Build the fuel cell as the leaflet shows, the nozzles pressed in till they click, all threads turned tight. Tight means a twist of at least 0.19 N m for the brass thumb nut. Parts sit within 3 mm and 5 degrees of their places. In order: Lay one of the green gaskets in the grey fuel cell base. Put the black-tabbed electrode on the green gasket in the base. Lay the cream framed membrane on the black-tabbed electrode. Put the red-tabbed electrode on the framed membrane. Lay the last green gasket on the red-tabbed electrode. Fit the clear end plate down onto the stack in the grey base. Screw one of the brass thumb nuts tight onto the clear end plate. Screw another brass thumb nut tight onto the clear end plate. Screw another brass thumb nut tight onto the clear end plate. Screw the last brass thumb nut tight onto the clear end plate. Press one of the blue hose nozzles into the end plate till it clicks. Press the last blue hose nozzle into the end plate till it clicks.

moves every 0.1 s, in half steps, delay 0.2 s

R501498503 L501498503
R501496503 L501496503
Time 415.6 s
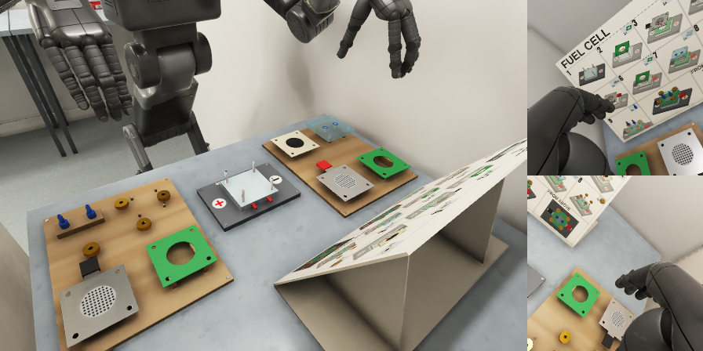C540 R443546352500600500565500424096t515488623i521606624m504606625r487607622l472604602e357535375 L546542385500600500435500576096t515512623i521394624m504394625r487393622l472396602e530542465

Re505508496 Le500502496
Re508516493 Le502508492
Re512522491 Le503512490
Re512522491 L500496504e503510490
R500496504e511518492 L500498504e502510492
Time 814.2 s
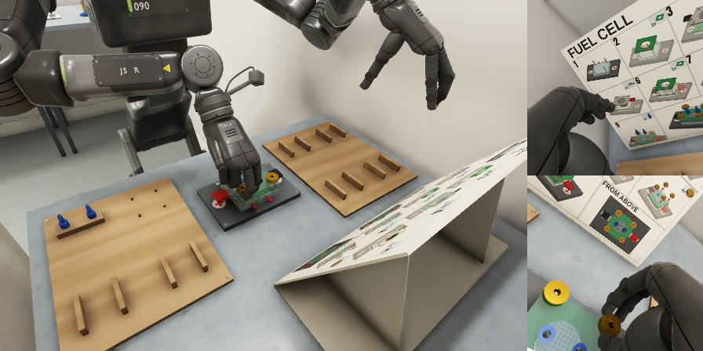C540 R490595358501600500546500411017t515530624i524561625m506562625r491540557l479541552e398544361 L558552373500600500420500560096t515512623i521394624m504394625r487393622l472395602e538543456

R498498503502622501500e604502553
R497498505502622504500t503516495i498492497r500502499e606466547
R497498505501602503500e586454536
R497496505501558503500
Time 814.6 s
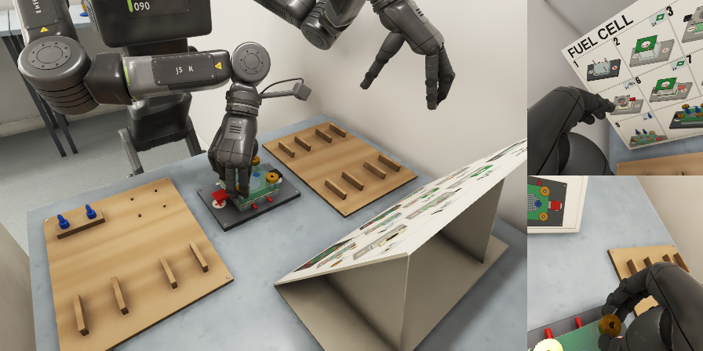C540 R491595357502600500465501406017t514529624i524560625m506562625r490541557l478542551e418548371 L558551373500600500420500560096t515512623i521394624m504394625r487393622l472395602e538543456

hold
hold
hold
R498498503500490500500t501512497i498492498m500493498e497490493
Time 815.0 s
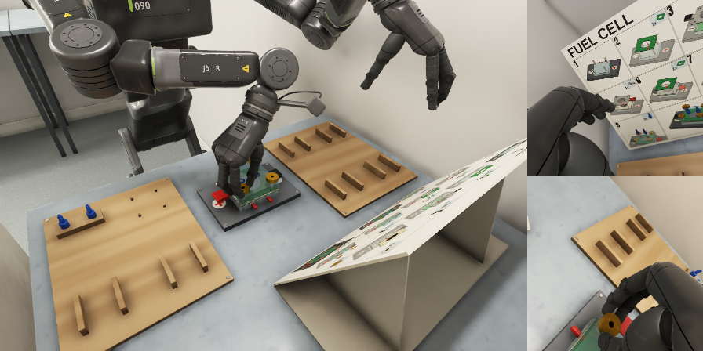C540 R490595358500600500434500425017t515530624i524561626m506562625r490543556l478542551e428542375 L559552373500600500420500560096t515512623i521394624m504394625r487393622l472395602e538543456

R499496502500476500500t500505499i499497499m500497499e487486484
R499496502500438500500t500499500i500501500m500501500
R499498502500404500500t500499500
R497498501500384500500t500498500i500501500m500501500e415474443
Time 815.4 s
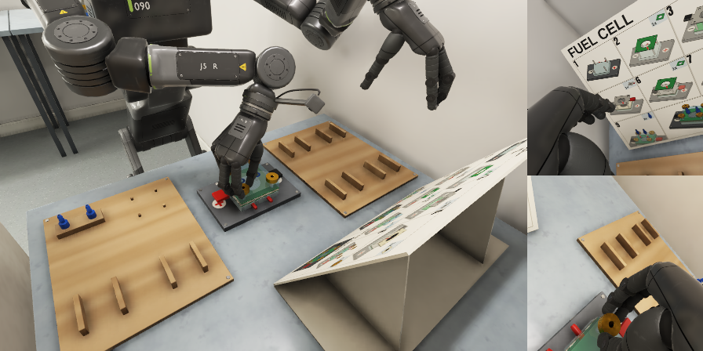C540 R491595358500600499443500418018t516529624i524563626m506563625r490543556l478542551e427540374 L559552373500600500420500560096t515512623i521394624m504394625r487393622l472395602e538543456

R497498501500380500500t500497500i500502500m500502500
R497498501501380498500t500496500i500503500m500503500
R496498502501378498500m500502499e401472460
R497496501500378500500t499500500i500503500r500499504l501498502
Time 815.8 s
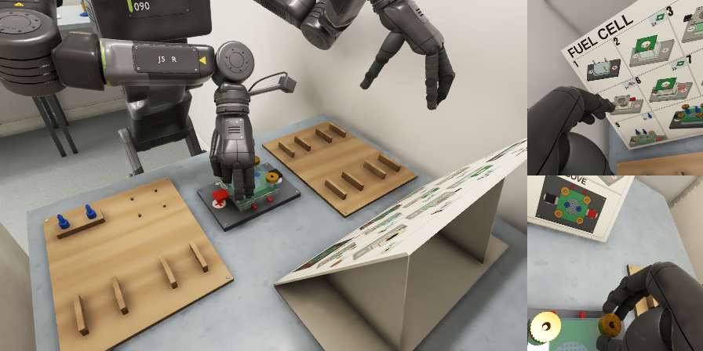C540 R491595358500600500519500402024t515527624i524565626m506565625r490543556l478542551e412536364 L558552373500600500420500560096t515512623i521394624m504394625r487393622l472395602e538543456

R497496501500382500500t500501500m500501500l501497503
R497498501501398498500r500497504l500498505e450470485
R498496499501414498500r500499505l500499504
R499496497501422498500r500499505l500500503
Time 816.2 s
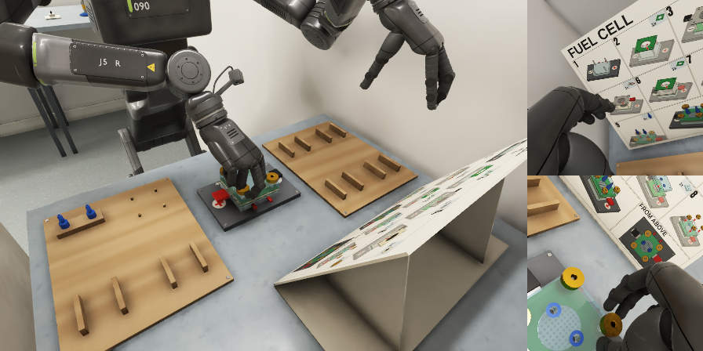C540 R490595358499600500585501447027t515526624i524568626m506567625r490542560l479539554e395531357 L558551373500600500420500560096t515512623i521394624m504394625r487393622l472395602e538543456

R499496497501426498500l500500503
R499498497499430497500r500500502l501500502
R500498500498432499500
R499498502500428500500r500500501l500500501e521550512
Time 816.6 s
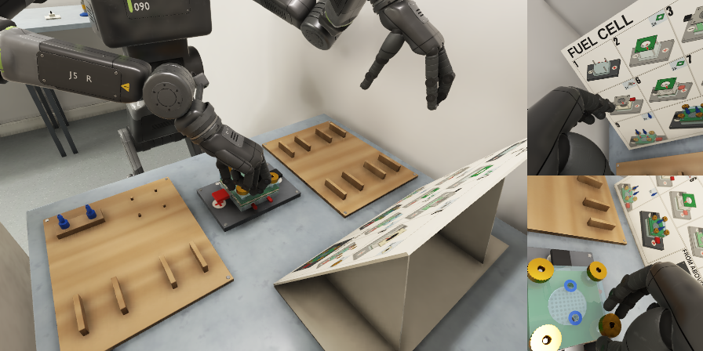C540 R490595358499600500600501498027t515526624i524568626m506568625r490540565l478539558e391526356 L558552373500600500420500560096t515512623i521394624m504394625r487393622l472395602e538543456

R499496502500418500500l500500501e534570521
R498498503501408498500e556574531
R499500502499398497500
R499500502498388499500
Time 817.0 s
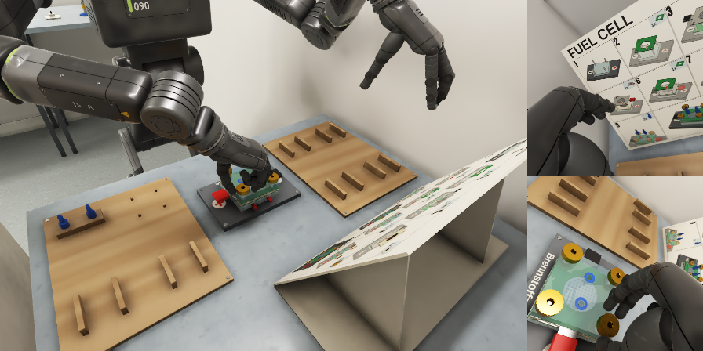C540 R490595358499600500588501548027t515526624i524568626m506568625r490540566l479539559e395534358 L558551373500600500420500560096t515512623i521394624m504394625r487393622l472395602e538543456

R499498504498414499500
R499494504500454500500
hold
hold
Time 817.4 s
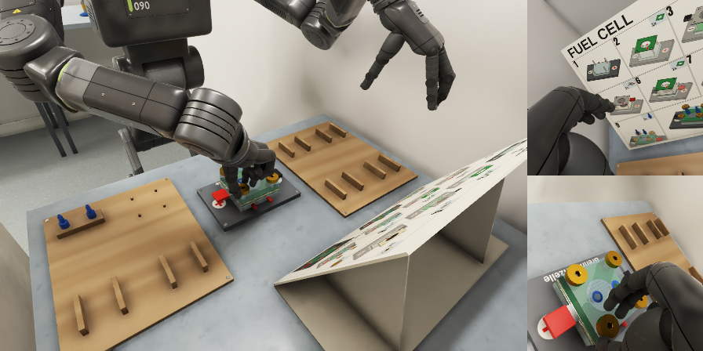C540 R491595358501600501543499590028t515525624i524568626m506568625r490540566l479539560e413539365 L559552373500600500420500560096t515512623i521394624m504394625r487393622l472395602e538543456

Rt499500500
R497498501
Ri499497499m500499500
R499500502500502500500t500504500i499493499m500495500
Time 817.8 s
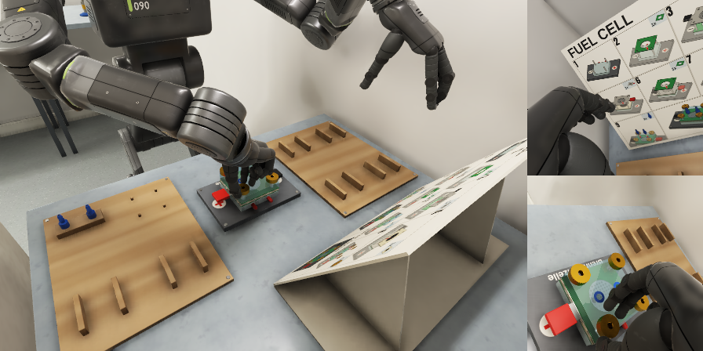C540 R490595358500600501540499591028t515525624i524568626m506568625r490540566l479539560e415538365 L558551373500600500420500560096t515512623i521394624m504394625r487393622l472395602e538543456

R497500501500504500500i500494500
R497498501500510500500t500504500i500496500m500495500
R496496502500516500500t500499500i500501500m500495500
R496498502500546500500m500495500
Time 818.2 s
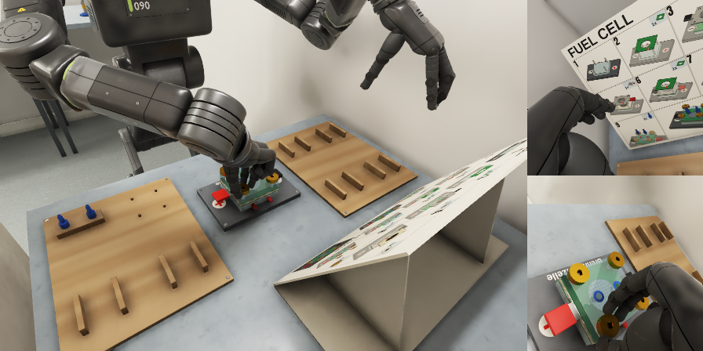C540 R491595358500600500542499591021t515527624i524563626m506563625r490540566l479539560e415538365 L559552373500600500420500560096t515512623i521394624m504394625r487393622l472395602e538543456

R497500501499584502500t501506499i500497499m500499499
R496498499500604500500t502514497i499493499m500497498r500500498l500501498
R494496501501600498500t503519495i499490498m500494497r500500497l501500497e412496477
R496496502499594497500m500492496r500500497l501500497
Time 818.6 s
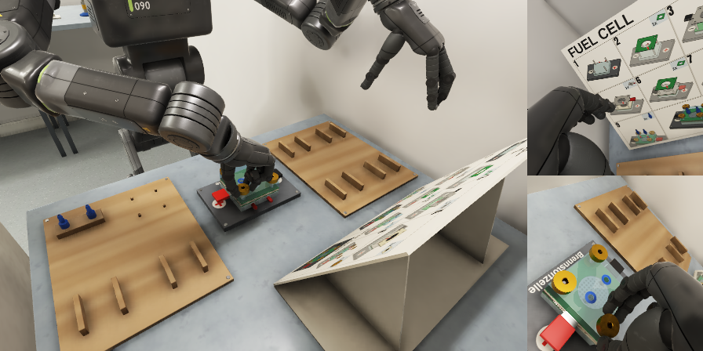C540 R491596358499600500574501567020t514528624i524563625m506562626r490540566l479539559e404540362 L559552373499600500420500560096t515512623i521394624m504394625r487393622l472395602e538543456

R498498503500588500500t503516495i498489497m499490496r500500497l501501497
R499498504500584500500r500500497l501500498e473498497
R498498503500582500500t504516495r500500497l500500498
R498498503500586500500m500491496r500500497l500500498
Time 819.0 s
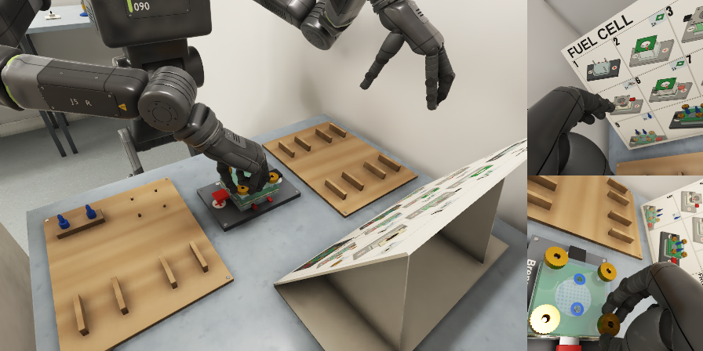C540 R490595358499600500599501510017t513530624i524562626m506562625r490540562l479540555e390538358 L558552373500600500420500560096t515512623i521394624m504394625r487393622l472395602e538543456

R498498503500590500500
R498498503500598500500i498490496r500501497l500501498
R499498502500610500500
R501498503500618500500
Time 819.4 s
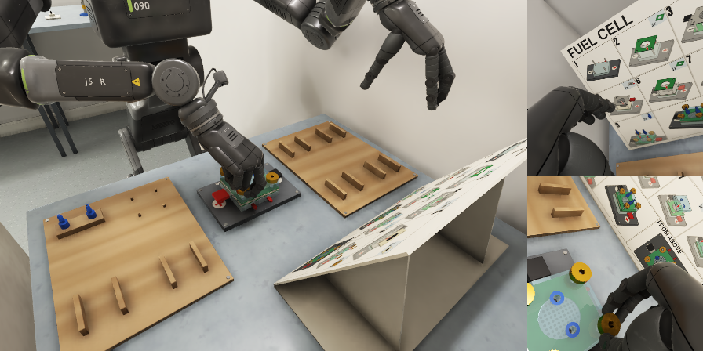C540 R490595358500600501588501452017t514530624i524562626m506562625r490540559l479540553e389541359 L558552373500600500420500560096t515512623i521394624m504394625r487393622l472395602e538543456

R501496503499622502500r499501499l500501499e596526536
R501496503499624502500
R501498503499622502500
R499498504499622502500m500492497r500502499e607500553
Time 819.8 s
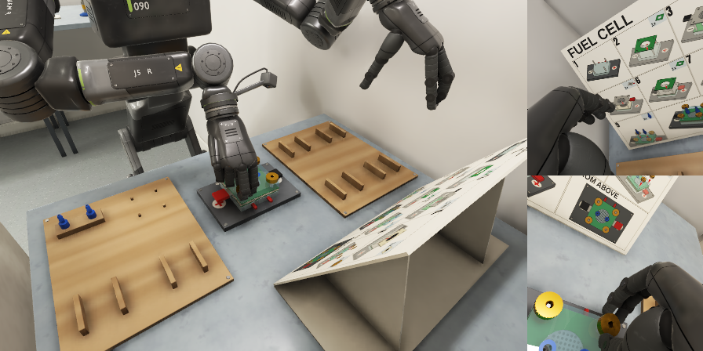C540 R490595358501600501527501404017t514530624i524562625m506561625r490541557l478541551e403548364 L558552373500600500420500560096t515512623i521394624m504394625r487393622l472395602e538543456

R499498504501624503500e607464545
R499498504501602503500e587446532
R499496504499558502500
R498496503499520502500
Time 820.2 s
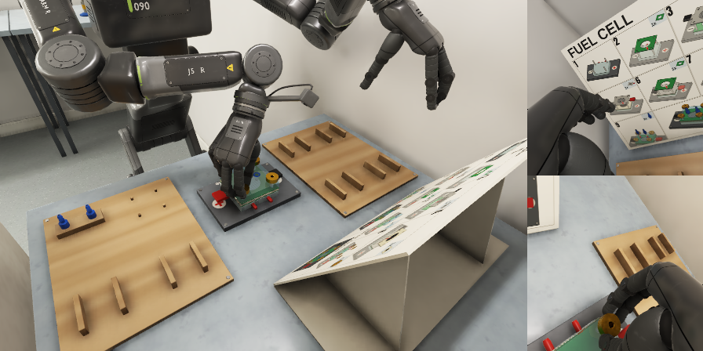C540 R490596358501600500447501415017t514530624i524561625m506561625r490543556l478541551e422548374 L558551373500600500420500560096t515512623i521394624m504394625r487393622l472395602e538543456

hold
hold
R499498502500490500500t503511497i499493498m500494497e498488492
R501498503500474500500t501504499i500497499m500498499e485484483
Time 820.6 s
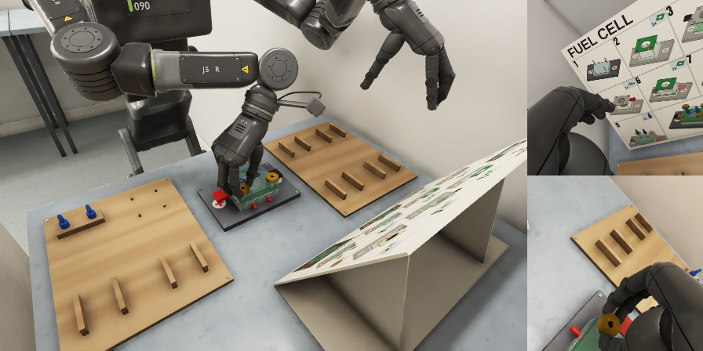C540 R490595358500600500434500425017t514530624i524562625m506561625r490543556l478541551e428543376 L558552373500600500420500560096t515512623i521394624m504394625r487393622l472395602e538543456

R499498502501438498500t500499500i500501500m500501500
R500498500501404498500t499499500m500501500
R500498500500384500500t500498500i499501500m500501500e415474443
R499498502500380500500t500498500i500502500m500502500
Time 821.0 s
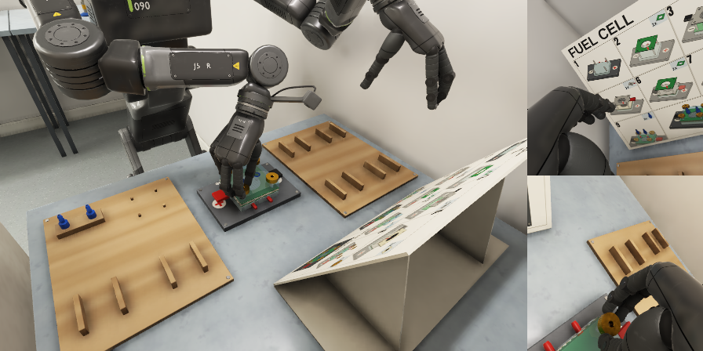C540 R490595358500600500458500409020t514529624i524564626m506563626r490543556l478541551e425541372 L559551373500600500420500560096t515512623i521394624m504394625r487393622l472395602e538543456

R498496503500378500500t500496500i500503500m500503500
R496498502500378500500e401474460
R496496502499380497500t500499500
R496496499501382498500t500501500i500502500m500501500r500499501l500500501e426468477
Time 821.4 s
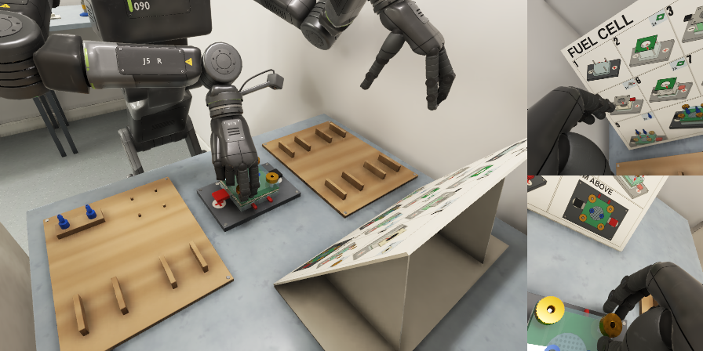C540 R491596358499600500539500408026t514525624i524566626m506566626r490543556l478541551e407537362 L559552373500600500420500560096t515512623i521394624m504394625r487393622l472395602e538543456

R496496499501398498500t501501500m500501500r500498503l500500503
R498496499501414498500r500497503l500499503
R500498500501424498500r500499506l500500503
R499498497499428497500l501498505
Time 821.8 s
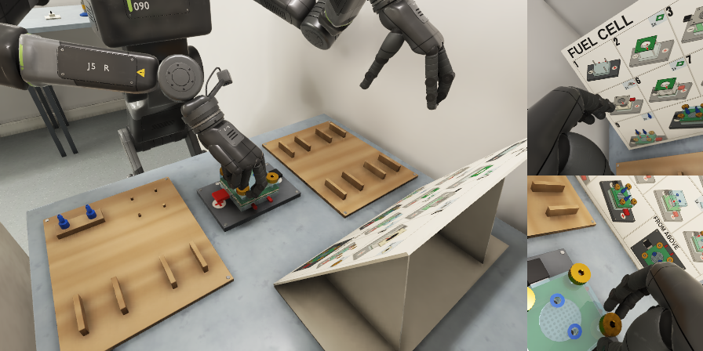C540 R490595358499600500592501461027t514525624i524568626m506568626r490542558l478541553e392530357 L558551373500600500420500560096t515512623i521394624m504394625r487393622l472395602e538543456

R499496497499430497500r500499503
R498498499498430499500r500500502
R499498502500426500500r500500502l500500502
R499498502500418500500r500500502e538556518
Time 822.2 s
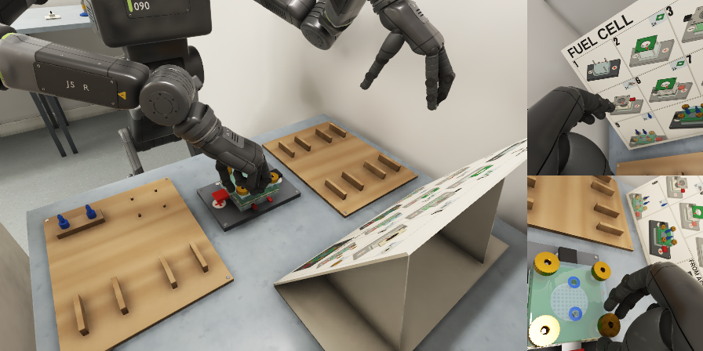C540 R490595358500600500600500509028t515525624i524568626m506568626r490540563l479539558e391528356 L558552373500600500420500560096t515512623i521394624m504394625r487393622l472395602e538543456

R499496504501410498500r500500502e557560526
R498500503500398500500
R498498503498388499500
R499498504498414499500
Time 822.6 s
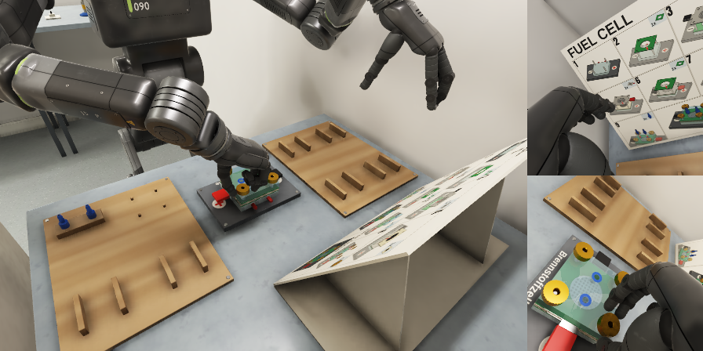C540 R490595358500600500579500562028t515525624i524568626m506568626r490540566l478539560e398537359 L558552373500600500420500560096t515512623i521394624m504394625r487393622l472395602e538543456

R499496504500456500500
hold
hold
R496498499498500499500
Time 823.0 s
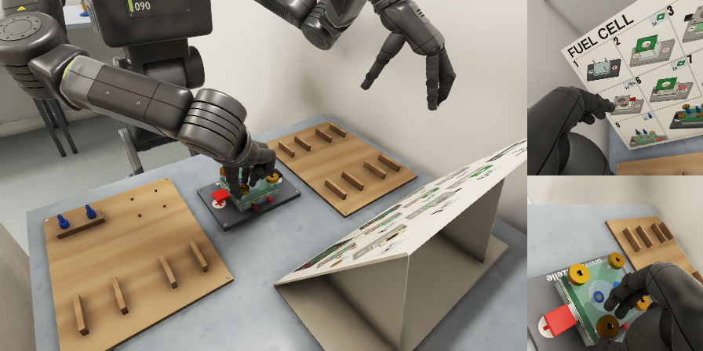C540 R491595358500600501541499591028t515525624i524568626m506568626r490540566l478539560e414538365 L559552373500600500420500560096t515512623i521394624m504394625r487393622l472395602e538543456

hold
hold
R499498502500502500500t500503501i500495500m500495500
R497498501500504500500t500504501i500494500m500494500
R497498501500510500500t500505500i500494500m500494500
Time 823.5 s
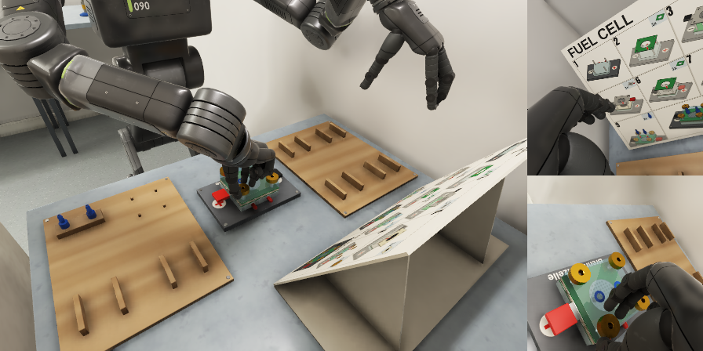C540 R491595358501600500541500591028t515525624i524568626m506568626r490540566l478539560e414538365 L558552373500600500420500560096t515512623i521394624m504394625r487393622l472395602e538543456

R497498501500524500500t500500499i500494500m500494500
R497498501500558500500t501505499i499498499m500498499
R497498501500594500500t502513497i499496498m500496497r500500498l501500498
R496498499500602500500t503520495i499494497m500494496r500500497e403498473
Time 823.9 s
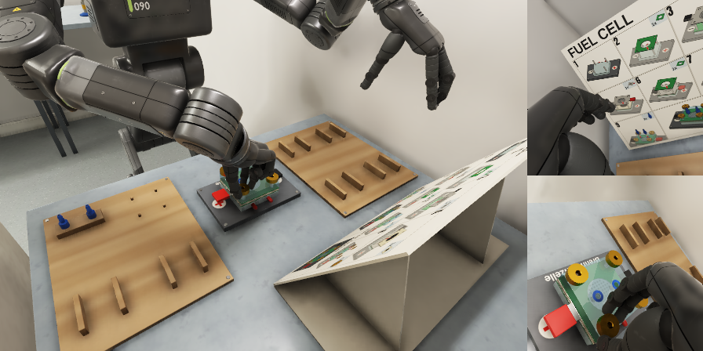C540 R491595358500600500548500588020t514527625i524562626m506562626r490540566l478539560e412538364 L558552373500600500420500560096t515512623i521394624m504394625r487393622l472395602e538543456

R496498502501596498500t503520494i499491497m500492496r500500497l501500497
R498496503500588500500m499491496r500500497
R499498504500584500500t503517495i498490497r500500497l500500498
R499498504501580498500r500500497l500500498e475494495
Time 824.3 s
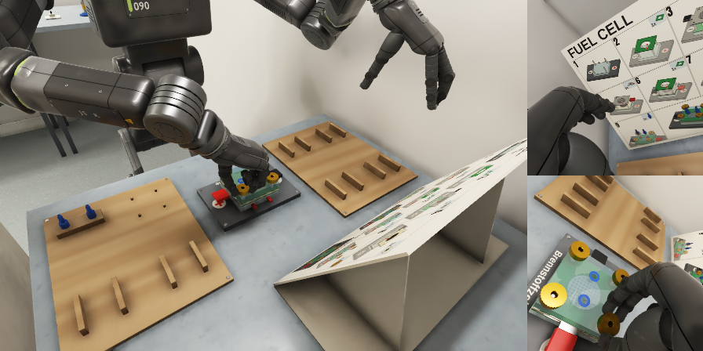C540 R490596357500600500591501542018t514530624i524563625m507562625r490540563l479539557e394538359 L558551373500600500420500560096t515512623i521394624m504394625r487393622l472395602e538543456

R499496504501578498500
R499498504500584500500t504517495r500501497l500501498
R499498504500588500500
R499496504498596499500r500501497l500501498
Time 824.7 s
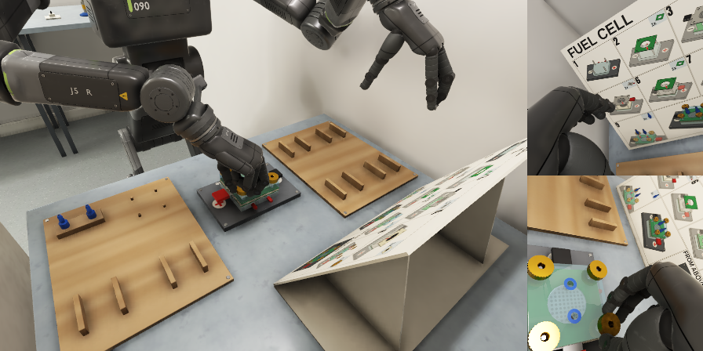C540 R490596358500600500599500488017t513530624i524562625m505562625r490540560l479539555e389537358 L558552373500600500420500560096t515512623i521394624m504394625r487393622l472395602e538543456

R501498503500608500500
R501498503500618500500r499501498l500501498
R501498503499622502500e596526536
R501498503499622502500
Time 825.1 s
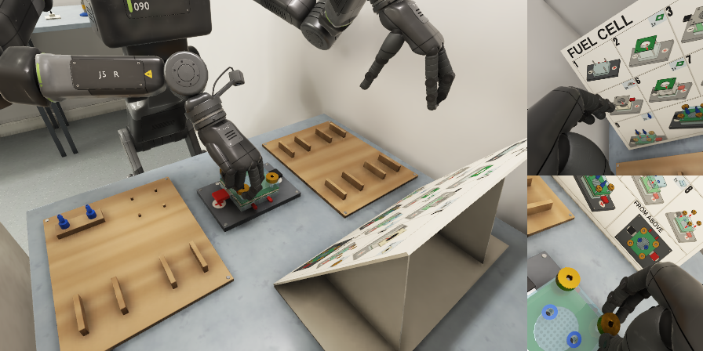C540 R490596358500600501571500430017t514530624i524562625m505562625r490541557l478541553e394542360 L558552373500600500420500560096t515512623i521394624m504394625r487393622l472395602e538543456

R501498503499624502500
R501498503499624502500e608504554
R499498504501622503500e606468547
R501498503501602503500e586456536
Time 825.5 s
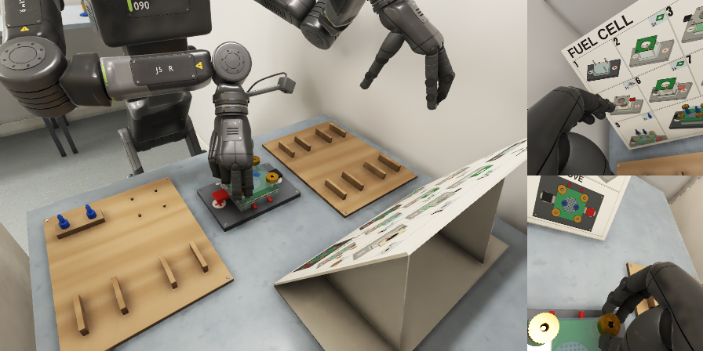C540 R490596358501600501495501400017t513530624i524562625m505562625r490542556l478542551e413548368 L558551373500600500420500560096t515512623i521394624m504394625r487393622l472395602e538543456

R501496503499556502500
Rt505518495r500501500
R498498503500504500500
R499498502
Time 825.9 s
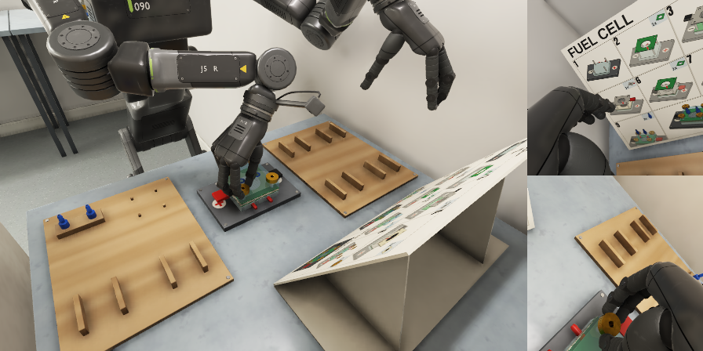C540 R490596358500600500435500424017t513530624i524562625m505562625r490542556l478542551e428542375 L559552373500600500420500560096t515512623i521394624m504394625r487393622l472395602e538543456

hold
R499498502500498500500t504514496i498492498m500493498
R499498502500490500500t501505499i499497499m500497499e497488493
R499498502500478500500t500499500i500500499m500500499e488484485
